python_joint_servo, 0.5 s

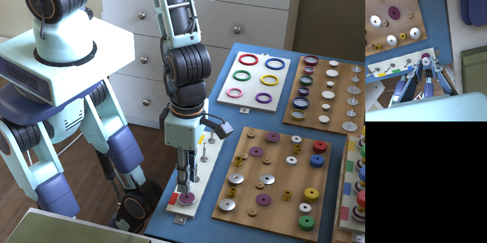R joints -10 32 -22 118 22 34 -48, 450 -63 82, 0 0 -100, 36 -93 0, 24. Torso joints 373. Base. Camera 949 -699 873, -49 61 -62, 78 63 0
arm.servo_j([-0.180, 0.565, -0.392, 2.058, 0.380, 0.590, -0.846])
arm.gripper.move(0.024)
torso.move(0.373)
base.move(0.000, 0.000, 0.000)

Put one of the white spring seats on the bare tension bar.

arm.servo_j([-0.139, 0.631, -0.343, 2.059, 0.417, 0.520, -0.879])
arm.gripper.move(0.012)
